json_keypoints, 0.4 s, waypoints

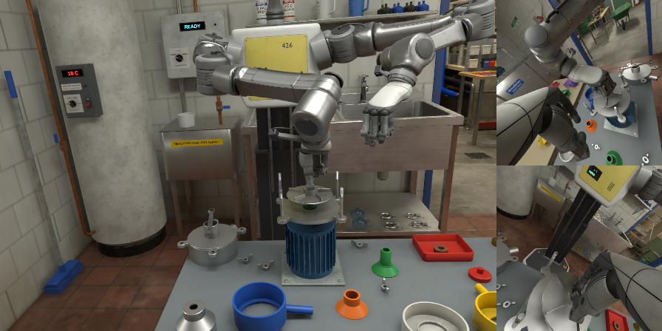R 593 89 243, 0 0 -100, -99 14 0, 2, tips 17 36 123, 19 63 124, 7 47 80, -11 43 71. L 574 251 341, -1 0 -100, -71 71 0, 9, tips 17 -33 122, 18 -69 124, 7 -47 80, -11 -43 72. Base. Camera 1456 42 602, -94 -12 -32, -10 99 -7
{"right": {"points": [592.9, 89.6, 363.0, 604.1, 87.4, 243.1, 582.1, 90.7, 243.0], "thumb": [17.3, 36.3, 122.6], "index": [19.1, 62.7, 123.9], "middle": [6.9, 46.9, 80.4], "ring": [-10.8, 43.4, 71.4]}, "left": {"points": [574.5, 251.3, 461.2, 563.5, 261.3, 341.2, 583.8, 240.9, 341.1], "thumb": [16.8, -32.9, 122.3], "index": [18.2, -68.8, 123.6], "middle": [6.6, -46.9, 80.3], "ring": [-10.7, -43.4, 71.8]}, "base": [0.0, 0.0, 0.000]}

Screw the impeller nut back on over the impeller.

{"right": {"points": [594.8, 86.9, 361.6, 601.3, 78.8, 241.7, 589.2, 94.8, 241.6], "thumb": [18.3, 47.3, 118.6], "index": [20.1, 55.7, 119.9], "middle": [6.9, 47.0, 75.9], "ring": [-10.7, 43.5, 66.1]}, "left": {"points": [575.0, 250.6, 461.1, 563.9, 260.7, 341.2, 584.3, 240.3, 341.1], "thumb": [16.5, -33.0, 122.3], "index": [17.8, -68.7, 124.2], "middle": [6.5, -47.4, 80.2], "ring": [-10.8, -43.4, 71.8]}, "base": [0.1, 0.0, 0.000]}
